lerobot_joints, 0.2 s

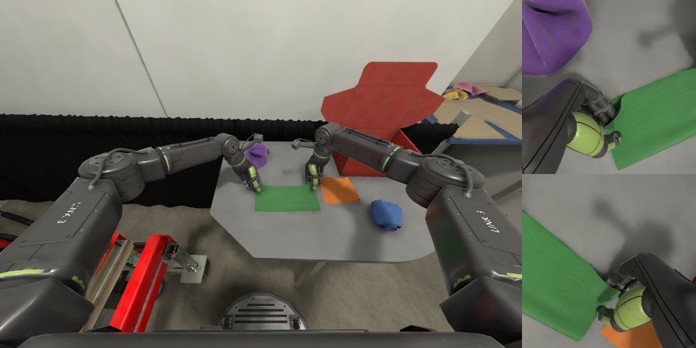R joints 77 30 -89 64 83 -80 30, 531 -205 811, -61 -5 -79, 79 6 -61, 22, tips 15 29 124, 21 65 126, 4 65 125, -13 66 122, -28 68 109. L joints 78 19 -97 66 100 -59 55, 520 6 812, -57 -43 -70, -79 5 62, 20, tips 15 -29 124, 21 -64 125, 4 -64 125, -12 -65 122, -28 -67 109. Torso joints 393. Base. Head 0 48. Camera 103 -1 1360, 67 0 -74, 0 -100 0
{"right_j1.pos": 76.8, "right_j2.pos": 30.3, "right_j3.pos": -89.3, "right_j4.pos": 63.8, "right_j5.pos": 82.6, "right_j6.pos": -80.3, "right_j7.pos": 29.8, "right_grip.pos": 23, "right_thumb_x.pos": 14.7, "right_thumb_y.pos": 28.5, "right_thumb_z.pos": 124.3, "right_index_x.pos": 20.9, "right_index_y.pos": 65.3, "right_index_z.pos": 125.8, "right_middle_x.pos": 3.9, "right_middle_y.pos": 65.5, "right_middle_z.pos": 125.4, "right_ring_x.pos": -12.8, "right_ring_y.pos": 65.8, "right_ring_z.pos": 122.0, "right_little_x.pos": -27.7, "right_little_y.pos": 67.7, "right_little_z.pos": 109.4, "left_j1.pos": 77.8, "left_j2.pos": 19.4, "left_j3.pos": -96.7, "left_j4.pos": 65.8, "left_j5.pos": 99.8, "left_j6.pos": -59.2, "left_j7.pos": 55.4, "left_grip.pos": 21, "left_thumb_x.pos": 14.7, "left_thumb_y.pos": -29.4, "left_thumb_z.pos": 124.0, "left_index_x.pos": 21.1, "left_index_y.pos": -64.0, "left_index_z.pos": 124.9, "left_middle_x.pos": 4.0, "left_middle_y.pos": -64.3, "left_middle_z.pos": 125.1, "left_ring_x.pos": -12.3, "left_ring_y.pos": -64.5, "left_ring_z.pos": 121.6, "left_little_x.pos": -27.6, "left_little_y.pos": -66.6, "left_little_z.pos": 109.1, "t1.pos": 393.1, "forward.pos": 0.0, "left.pos": 0.0, "turn_left.pos": 0.0, "pan.pos": -0.1, "tilt.pos": 47.9}

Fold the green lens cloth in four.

{"right_j1.pos": 76.9, "right_j2.pos": 29.5, "right_j3.pos": -89.0, "right_j4.pos": 62.3, "right_j5.pos": 81.9, "right_j6.pos": -79.3, "right_j7.pos": 29.2, "right_grip.pos": 23, "right_thumb_x.pos": 14.7, "right_thumb_y.pos": 28.4, "right_thumb_z.pos": 124.3, "right_index_x.pos": 20.9, "right_index_y.pos": 65.4, "right_index_z.pos": 125.8, "right_middle_x.pos": 4.0, "right_middle_y.pos": 65.6, "right_middle_z.pos": 125.4, "right_ring_x.pos": -12.8, "right_ring_y.pos": 65.9, "right_ring_z.pos": 122.0, "right_little_x.pos": -27.7, "right_little_y.pos": 67.8, "right_little_z.pos": 109.4, "left_j1.pos": 77.8, "left_j2.pos": 18.9, "left_j3.pos": -96.3, "left_j4.pos": 64.1, "left_j5.pos": 99.7, "left_j6.pos": -59.1, "left_j7.pos": 54.0, "left_grip.pos": 21, "left_thumb_x.pos": 15.1, "left_thumb_y.pos": -28.6, "left_thumb_z.pos": 124.2, "left_index_x.pos": 21.1, "left_index_y.pos": -64.6, "left_index_z.pos": 124.7, "left_middle_x.pos": 4.0, "left_middle_y.pos": -64.5, "left_middle_z.pos": 125.8, "left_ring_x.pos": -12.3, "left_ring_y.pos": -64.6, "left_ring_z.pos": 121.5, "left_little_x.pos": -28.0, "left_little_y.pos": -66.6, "left_little_z.pos": 109.1, "t1.pos": 393.1, "forward.pos": 0.0, "left.pos": -0.2, "turn_left.pos": 0.0, "pan.pos": -0.1, "tilt.pos": 47.9}
